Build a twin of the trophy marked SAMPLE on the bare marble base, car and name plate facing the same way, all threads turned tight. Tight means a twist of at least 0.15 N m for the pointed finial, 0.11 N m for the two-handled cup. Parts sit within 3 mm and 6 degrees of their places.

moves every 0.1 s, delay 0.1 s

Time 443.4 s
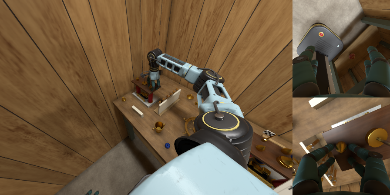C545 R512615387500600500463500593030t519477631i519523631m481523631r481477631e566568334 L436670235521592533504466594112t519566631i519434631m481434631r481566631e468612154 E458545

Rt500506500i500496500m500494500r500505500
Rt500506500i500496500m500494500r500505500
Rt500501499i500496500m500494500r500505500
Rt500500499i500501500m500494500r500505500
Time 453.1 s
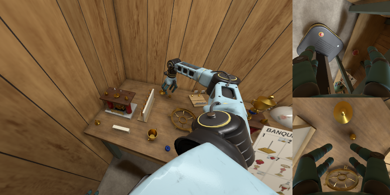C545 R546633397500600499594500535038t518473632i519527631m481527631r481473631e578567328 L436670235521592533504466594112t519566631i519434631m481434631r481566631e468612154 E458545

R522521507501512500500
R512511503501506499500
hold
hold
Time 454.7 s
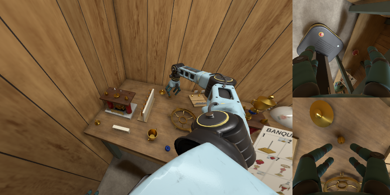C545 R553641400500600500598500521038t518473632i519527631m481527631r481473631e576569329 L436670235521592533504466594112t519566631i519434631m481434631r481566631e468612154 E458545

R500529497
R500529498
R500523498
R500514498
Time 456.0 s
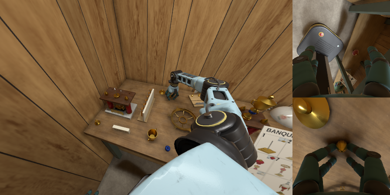C545 R553653399500600500598501520021t518483631i519520631m481518631r481483631e573574329 L436670235521592533504466594112t519566631i519434631m481434631r481566631e468612154 E458545

Rt500503499i500496499m500498499r500503499
Rt500509497i500489496m500492497r500509496
Rt500513495i500481493m500485494r500515493
Rt500513495i500480492m500485493r500516493
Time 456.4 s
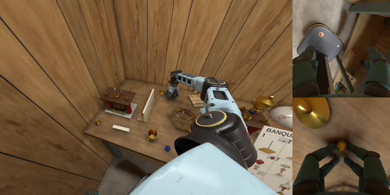C545 R553653399500600500598500520019t518484631i519519631m481512629r481490629e573574329 L436670235521592533504466594112t519566631i519434631m481434631r481566631e468612154 E458545

Rt500513495i500479492m500489495
Rt500513495
hold
hold
R500493499
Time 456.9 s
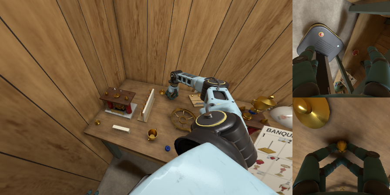C545 R553653399500600500598501520018t518484630i519518631m481507628r481495627e573574329 L436670235521592533504466594112t519566631i519434631m481434631r481566631e468612154 E458545

R500486499500501500500
R499471499500507500500
R497459500500516500500
R495448500500527500500
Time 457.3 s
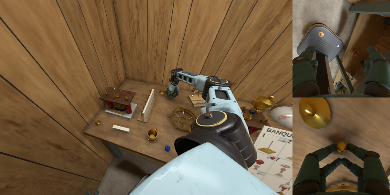C545 R553648399500600500599500516018t518484630i519518631m481507628r481495627e575573329 L436670235521592533504466594112t519566631i519434631m481434631r481566631e468612154 E458545

R493441501500536500500
R492438502500541500500
R492437502500543500500
R492437502499544500500
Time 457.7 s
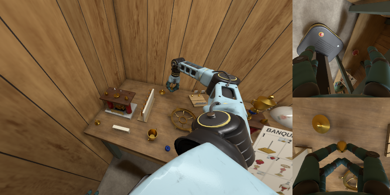C545 R551629400500600501597501476018t518484630i519518631m481507628r481495627e578567328 L436670235521592533504466594112t519566631i519434631m481434631r481566631e468612154 E458545

R492437501499545500500
R492437501499545500500
R492437502499544499500
R492441502499541499500
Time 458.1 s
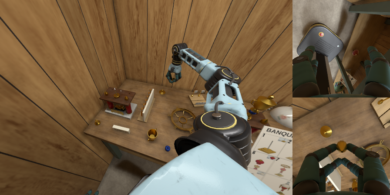C545 R548608401500600501573501432018t518484630i519518631m481507628r481495627e576563330 L436670235520592533504466594112t519566631i519434631m481434631r481566631e468612154 E458545

R492447501500537499500
R494459500500529500500
R496471499500520500500
R498484499499511500500
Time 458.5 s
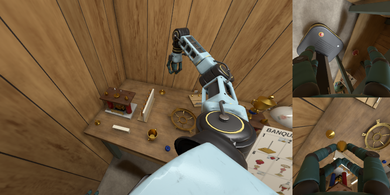C545 R546591402500600500540500408018t518484630i519518631m481507628r481495627e571561333 L436670235521592533504466594112t519566631i519434631m481434631r481566631e468612154 E458545

hold
R499497499
hold
hold
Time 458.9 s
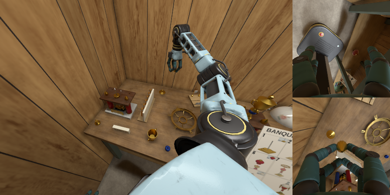C545 R546589402500600500534500406018t518484630i519518631m481507628r481495627e568560334 L436670235521592533504466594112t519566631i519434631m481434631r481566631e468612154 E458545

B500501501
B503508507
B507520518
B512535531
R494497497501500499500 B516547542
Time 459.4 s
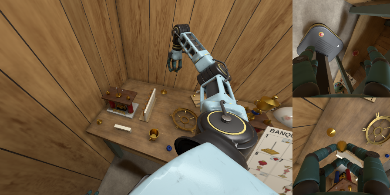C545 R545589402499600499534500406018t518484630i519518631m481507628r481495627e566560333 L435670234520592533504466594112t519566631i519434631m481434631r481566631e466612153 E458545

R495497497 B518555550
B519557552
B518555550
B516548543
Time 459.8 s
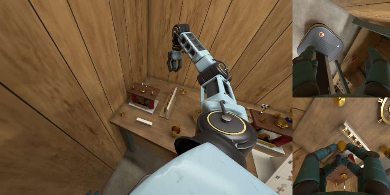C545 R545588402501600500534500406018t518484630i519518631m481507628r481495627e569560334 L436670235521592533504466594112t519566631i519434631m481434631r481566631e469612154 E458545

B512538534
B508524521
B503509509
hold
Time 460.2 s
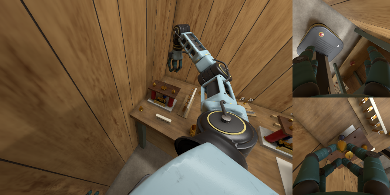C545 R546588402501600500534500406018t518484630i519518631m481507628r481495627e571560334 L437670235521592533504465594112t519566631i519434631m481434631r481566631e470612155 E458545

hold
hold
hold
hold
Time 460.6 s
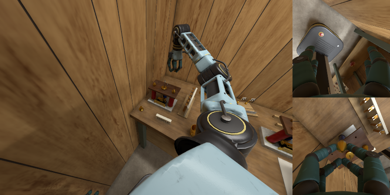C545 R546589402500600500534500406018t518484630i519518631m481507628r481495627e568560333 L436670235520592533504466594112t519566631i519434631m481434631r481566631e467612154 E458545

hold
hold
hold
hold
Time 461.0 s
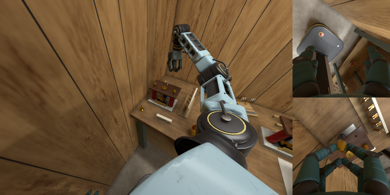C545 R546589402500600500534500406018t518484630i519518631m481507628r481495627e569560334 L436670235521592533504466594112t519566631i519434631m481434631r481566631e468612154 E458545

hold
R499500498500505500500
R498502499500510500500
R496505500500521500500i500479491
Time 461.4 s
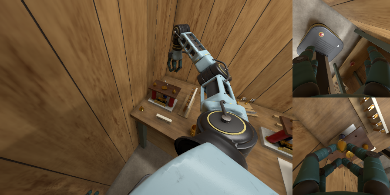C545 R546589402500600500533500406018t518484630i519518631m481507628r481495627e569560334 L436670235521592533504466594112t519566631i519434631m481434631r481566631e468612154 E458545

R493507501500531500500
R491509501500539500500
R489510501500544500500
R490512501500546500500
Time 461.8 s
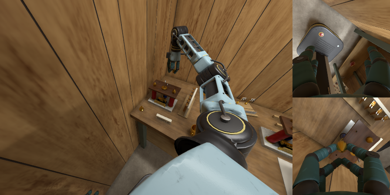C545 R544591403500600500503500400018t518484630i519518631m481507628r481495627e567561334 L436670235521592533504466594112t519566631i519434631m481434631r481566631e468612154 E458545

R490512501500547500500
R490512501500547500500
R489511501500547500500
R490511501501545500500
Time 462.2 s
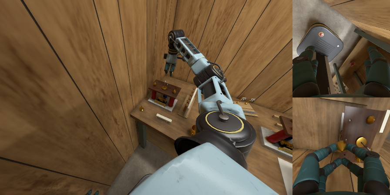C545 R540596403500600500451500413018t518484630i519518631m481507628r481495627e565563335 L436670235520592533504466594112t519566631i519434631m481434631r481566631e468612154 E458545

R491510501501541500500
R493511500500531500500
R495511499500520500500
R498508499500510500500
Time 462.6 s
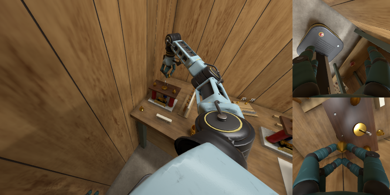C545 R537600404500600500416500445018t518484630i519518631m481507628r481495627e564565335 L436670235521592533504466594112t519566631i519434631m481434631r481566631e468612154 E458545

hold
hold
hold
R501502497
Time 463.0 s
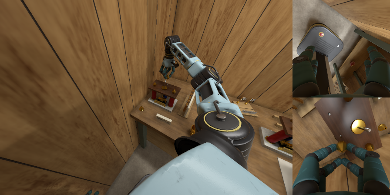C545 R537602404500600500412500453018t518484630i519518631m481507628r481495627e564566335 L436670235521592533504466594112t519566631i519434631m481434631r481566631e468612154 E458545

R502507496
R504515495
R505521494
R504521495
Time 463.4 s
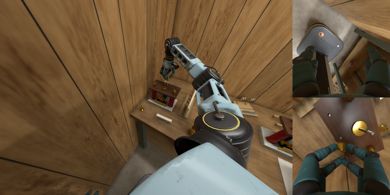C545 R538605404500600500412500453018t518484630i519518631m481507628r481495627e565566335 L436670235521592533504466594112t519566631i519434631m481434631r481566631e468612154 E458545

R502517497
R500509498
hold
R500500498
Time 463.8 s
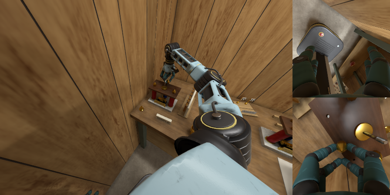C545 R538611403500600500412500453018t518484630i519518631m481507628r481495627e568568333 L436670235521592533504466594112t519566631i519434631m481434631r481566631e468612154 E458545

hold
hold
hold
R500500499
R500502499
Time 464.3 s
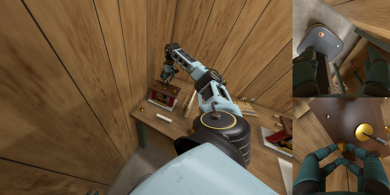C545 R538611403500600500412500453018t518484630i519518631m481507628r481495627e568568333 L436670235521592533504466594112t519566631i519434631m481434631r481566631e468612154 E458545

R500504499
R500506499
R500506499
R500506499
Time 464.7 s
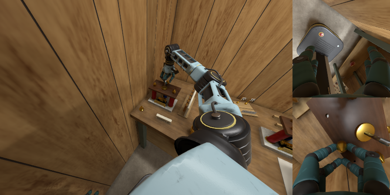C545 R538613403500600500412500453018t518484630i519518631m481507628r481495627e568568333 L436670235521592533504466594112t519566631i519434631m481434631r481566631e468612154 E458545

R500504498
hold
R500499499
hold
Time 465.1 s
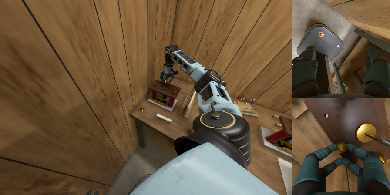C545 R538614403500600500412500453017t518484630i519518631m481507628r481495627e568569333 L436670235521592533504466594112t519566631i519434631m481434631r481566631e468612154 E458545

Rt500512496i499479491
hold
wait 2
R502499499500508500500
R503499500500518500500
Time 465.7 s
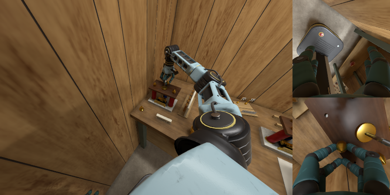C545 R538614403500600500412500453018t518484631i519518631m481507628r481495627e568569333 L436670235521592533504466594112t519566631i519434631m481434631r481566631e468612154 E458545

R506499501500534500500
R508499500500548500500
R510500499500557500500
R510500498500561500500
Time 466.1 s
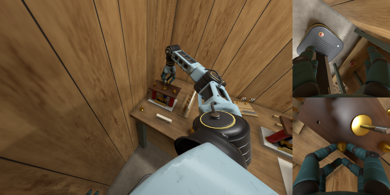C545 R540614404500600499400500492018t518484631i519518631m481507628r481495627e568569333 L436670235521592533504466594112t519566631i519434631m481434631r481566631e468612154 E458545

R510500496500562500500
R509500495500559500500
R506500496500543500500
hold
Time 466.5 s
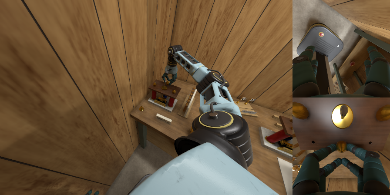C545 R543614403500600499418500558017t518484631i519518631m481507628r481495627e570569332 L436670235521592533504466594112t519566631i519434631m481434631r481566631e468612154 E458545

hold
hold
hold
R500499500501493499500t500510497i499484494m500494497r500506497
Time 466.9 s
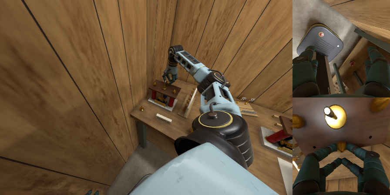C545 R544614402500600499426500568017t518484631i519518631m481507628r481495627e571569332 L436670235521592533504465594112t519566631i519434631m481434631r481566631e468612154 E458545

R498499501501484500500t500503499i500495498m500498499r500502499
R496499503501467500500t500499500i500501500m500501500r500499500
R493500503500452500500t500497500i500503500m500503500r500497500
R491500503500442500500t500495500i500505500m500505500r500495500
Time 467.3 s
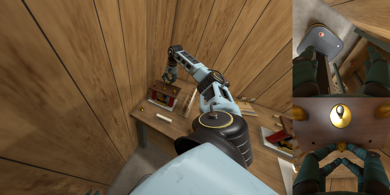C545 R543614403500600500413500550021t518482631i519520631m481508628r481494628e571569332 L436670235521592533504466594112t519566631i519434631m481434631r481566631e468612154 E458545

R489499501500437500500t500493500i500507500m500511502r500487502
R490498499501437500500t500496500i500505500m500511503r500487503
R490498497501440500500i500501500m500510503r500489503
R493499497501457500500i500498500r500493502
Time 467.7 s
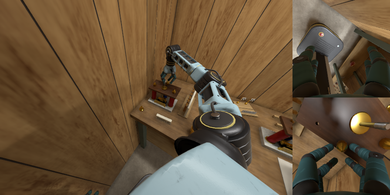C545 R540614404500600500402500481033t518476631i519526631m481518630r481482630e568569333 L436670235521592533504466594112t519566631i519434631m481434631r481566631e468612154 E458545

R496499498500477500500m500504501
R498499498500492500500
Rr500498500
R500499498
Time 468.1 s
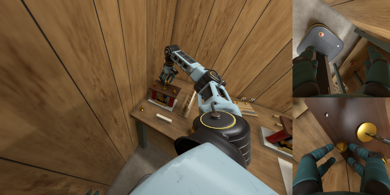C545 R538614403500600500412500453031t518476631i519524631m481523631r481478631e568569333 L436670235521592533504466594112t519566631i519434631m481434631r481566631e468612154 E458545

hold
hold
R500498498t500506500i500494500m500494500r500506500
R499498497t500503500i500498500m500497500r500502500
R499498497500501500500t500506498i500491497m500490497r500510497
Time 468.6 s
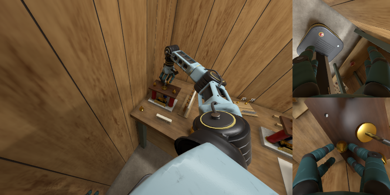C545 R538614403500600500412500453026t518479631i519521631m481521631r481479631e568569333 L436670235521592533504466594112t519566631i519434631m481434631r481566631e468612154 E458545

Rt500510496i500483494m500483494r500516494
R500498498500502500500t500515494i500477491m500477490r500523491
R500498499500503500500m500483492r500517493
R501498499500506500500t500514495m500490495r500510496
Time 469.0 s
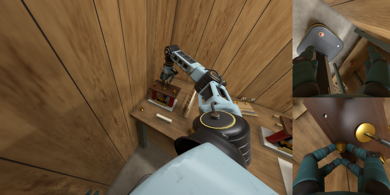C545 R538614403500600500411500455019t518482630i519517630m481505626r481494626e568569333 L436670235521592533504466594112t519566631i519434631m481434631r481566631e468612154 E458545

R502498499500512500500m500491496
R504498500500524500500i500479491
R506498500500537500500
R508498499500551500500
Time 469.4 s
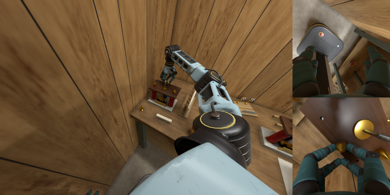C545 R539614403500600500404500471018t518483630i519518630m481505626r481494626e568569333 L436670235521592533504466594112t519566631i519434631m481434631r481566631e468612154 E458545

R510498498500562499500
R511498496500568499500
R510498494500567499500
R507498495500549500500
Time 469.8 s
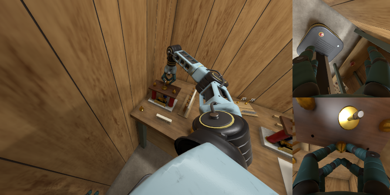C545 R542614403500600500408500540018t518483630i519518630m481505627r481494627e569569332 L436670235521592533504466594112t519566631i519434631m481434631r481566631e468612154 E458545

hold
hold
R500498498500502500500
hold
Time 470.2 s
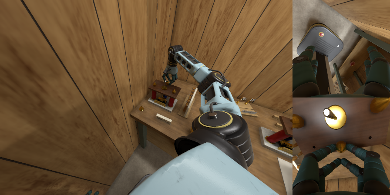C545 R543614402500600500426500567018t518483630i519518630m481505627r481494627e571569332 L436670235521592533504466594112t519566631i519434631m481434631r481566631e468612154 E458545

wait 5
R501497498
hold
hold
R499498499500493500500t500510497i500483494m500493497r500507497
R498498500500484500500t500503499i500494498m500498499r500502499
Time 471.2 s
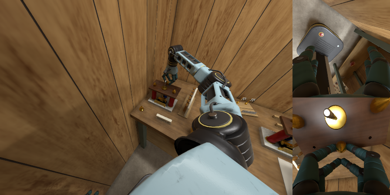C545 R544614402500600500426500567018t518483630i519518630m481505627r481494627e572569331 L436670235521592533504466594112t519566631i519434631m481434631r481566631e468612154 E458545

R496498501500468500500t500499500i500501500m500501500r500499500
R493498501500453500500t500497500i500503500m500503500r500497500
R491498501500443500500t500496500i500504500m500504500r500496500
R490498500500438500500
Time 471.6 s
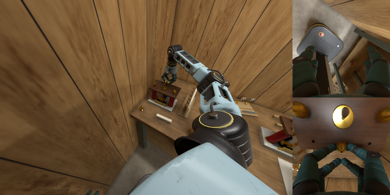C545 R542613403500600500409500542022t518481630i519520631m481507627r481492627e570569332 L436670235521592533504466594112t519566631i519434631m481434631r481566631e468612154 E458545

R490499498500437500500t500499500i500501500m500508501r500493501
R490499497500440500500t500499500m500510503r500491503
R493499497500457500500i500501500m500510503r500490503
Rt500498501m500508503r500492503
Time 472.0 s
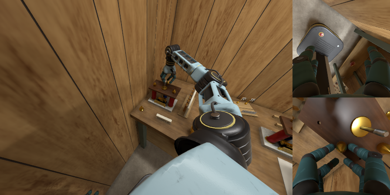C545 R539613403500600500404500472027t518479630i519522631m481514628r481485628e568569333 L436670235521592533504466594112t519566631i519434631m481434631r481566631e468612154 E458545

hold
R500499498m500504501r500497501
hold
hold
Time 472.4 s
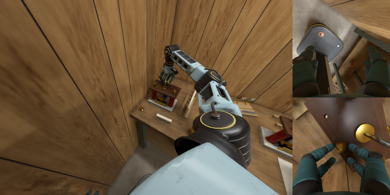C545 R538613403500600499411500454030t518477631i519523631m481522631r481478631e568569333 L436670235521592533504466594112t519566631i519434631m481434631r481566631e468612154 E458545

R500499499t500511500i500489500m500490500r500510500
R500500499t500504499i500495499m500494499r500505499
Rt500504500i500497500m500497500r500503500
R500500499501501500500t501500500i500501500m500496500r500504500
